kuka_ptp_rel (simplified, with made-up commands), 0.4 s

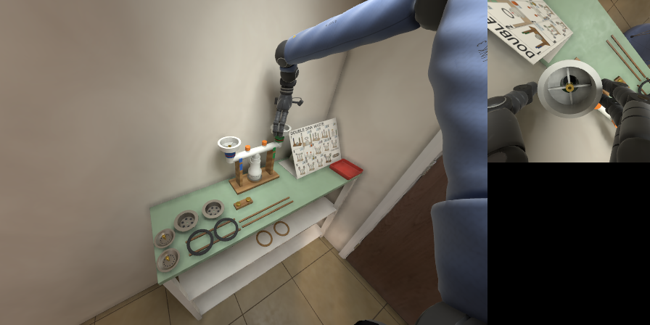R joints 127 25 -142 79 -63 39 -13, 916 -322 319, -1 1 -100, -87 50 1, 110, tips 0 -67 177, 15 66 178, -15 66 178. Torso joints 729. Base. Head -8 38. Camera 144 -17 717, 78 -10 -62, -13 -99 0

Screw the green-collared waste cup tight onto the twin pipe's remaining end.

PTP_REL {A1 1.58, A2 -1.79, A3 -4.26, A4 0.88, A5 4.85, A6 2.05, A7 -38.80}
GRIP(110.9)
SET_torso({t1 1.3})
